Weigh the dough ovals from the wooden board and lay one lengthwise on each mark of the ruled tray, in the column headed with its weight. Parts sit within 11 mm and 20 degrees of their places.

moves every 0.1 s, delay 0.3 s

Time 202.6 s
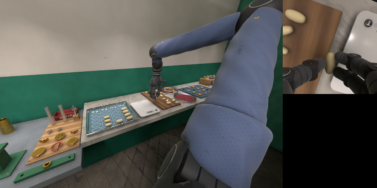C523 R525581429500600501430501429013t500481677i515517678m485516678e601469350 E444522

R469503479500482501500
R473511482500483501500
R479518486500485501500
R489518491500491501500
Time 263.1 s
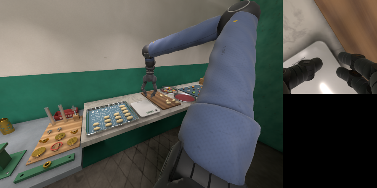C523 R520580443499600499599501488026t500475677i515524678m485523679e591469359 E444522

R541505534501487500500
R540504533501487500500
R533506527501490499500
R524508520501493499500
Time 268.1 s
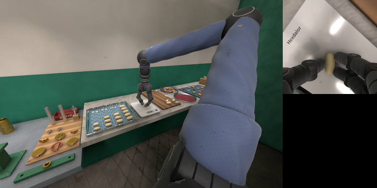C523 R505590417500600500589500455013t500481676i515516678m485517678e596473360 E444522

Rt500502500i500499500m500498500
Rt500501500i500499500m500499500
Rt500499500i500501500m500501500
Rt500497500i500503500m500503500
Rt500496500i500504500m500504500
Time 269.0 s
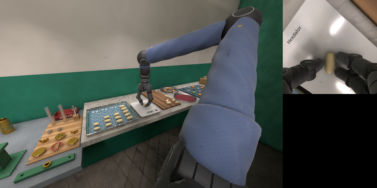C523 R505590417500600500589500455022t500476677i515520678m485521679e596473360 E444522

Ri500501500
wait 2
Rt500505500i500495500m500494499
hold
R500499499t500505500m500494500
Ri500495500m500495500
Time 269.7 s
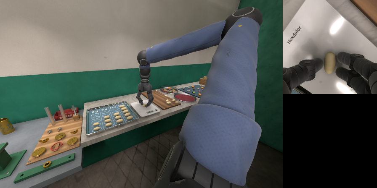C523 R505590417500600500589500455019t500479677i515520678m485520678e596473360 E444522

Rt500502499i500499499m500499499
Rt500504498i500498499m500498498
R500495499
R499486498500501500500t500505498i500497499m500497499
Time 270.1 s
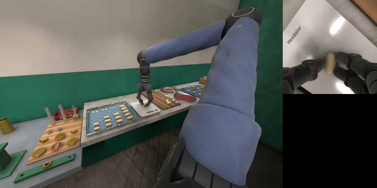C523 R505590417500600500589500455014t500480677i515517678m485517679e596473360 E444522

R491479495500504500500t500504499
R475479491500509500500
R460484487500513500500
R454491486500514500500
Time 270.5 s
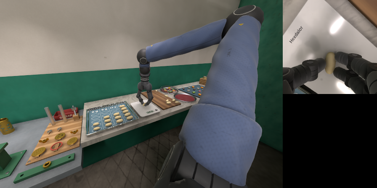C523 R504586417500600500588500453013t500482676i515518678m485517678e594471359 E444522

R452495485500515501500
R452497484500515501500
R452499484500515501500
R452502484500515501500
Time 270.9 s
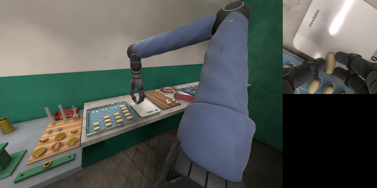C523 R485582411501600500577499436013t500482676i515518678m485517678e582468364 E444522

R452505484500515501500
R452508485500515501500
R458512487500514501500
R469518489500511501500
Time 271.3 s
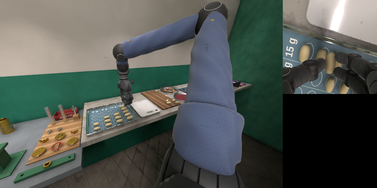C523 R464583405501600500560500420013t500482676i515518678m485517678e566466371 E444522

R482520493500508502500
R492517497
R499511498
R501504498
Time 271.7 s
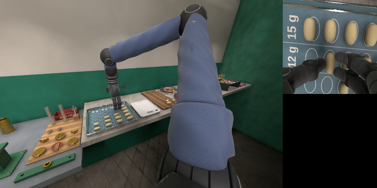C523 R451590401501600500546500411013t500482676i515518678m485517678e553467376 E444522

hold
hold
hold
Rt500502500i500498500m500498500
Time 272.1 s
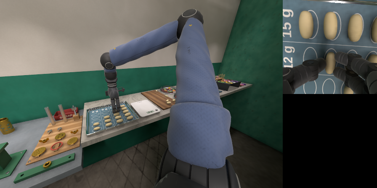C523 R450594401500600500545500411013t500482676i515518678m485517678e553469378 E444522

Rt500501500i500499500m500499500
Rt500499500i500502500m500501500
Rt500498500i500503500m500503500
R500499499
Ri500501500
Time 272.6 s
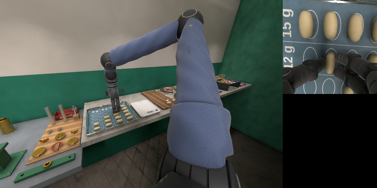C523 R450594401500600500545500411014t500481677i515518678m485518678e553469378 E444522

Rt500499500
Rt500499500
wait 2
R501488499500501500500
R504478501500502500500
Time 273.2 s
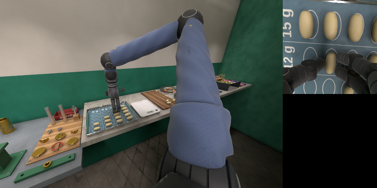C523 R450594401500600500545500411019t500479677i515520678m485520678e553469378 E444522

R517474509500507500500
R532477517500512500500
R541482523500515500500
R544487525500515499500
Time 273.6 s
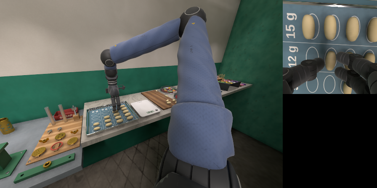C523 R453587403500600500541500409019t500479677i515520678m485520678e557467375 E444522

R545491526500515499500
R546493526500515499500
R546495526501515499500e524500488
R546495526501516499500e518491482
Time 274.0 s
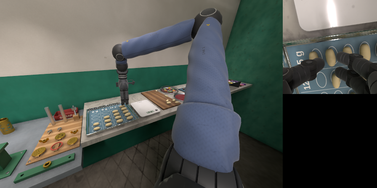C523 R471581414499600499520500402019t500479677i515520678m485520678e573471372 E444522

R546494525501516499500e518496485
R547496526501515499500
R547498527500515499500
R546498527500515499500e508493487
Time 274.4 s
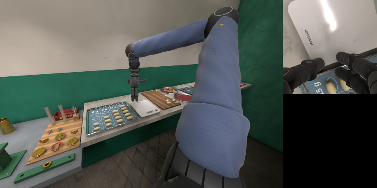C523 R491580425499600500497499400019t500479677i515520678m485520678e584471366 E444522

R546498526501515498500e504489486
R546497525501516498500e508498492
R547499525501515499500e512507498
R547500527501515499500e511508500
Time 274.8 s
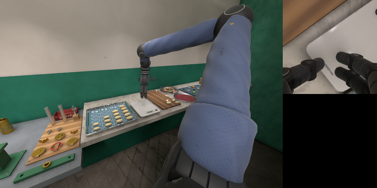C523 R511579436499600499475499403019t500479677i515520678m485520678e590469360 E444522

R546500526501515499500e509508502
R545501525501515499500
R545502526501515499500
R546503526500516499500e498502504
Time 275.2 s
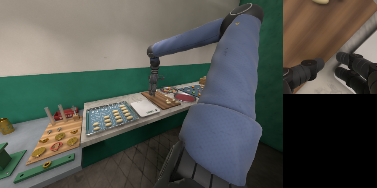C523 R531580448499600499454499411019t500479677i515520678m485520678e595472358 E444522

R546504526500516499500e491497503
R543504524501514499500e495502506
R535506519501512499500
R525508514501509499500
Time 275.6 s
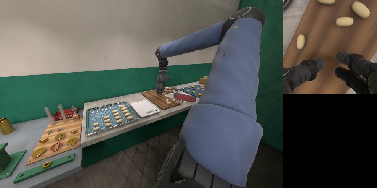C523 R550582459499600499435499424019t500479677i515520678m485520678e595472359 E444522

R513506506501505499500
hold
hold
hold
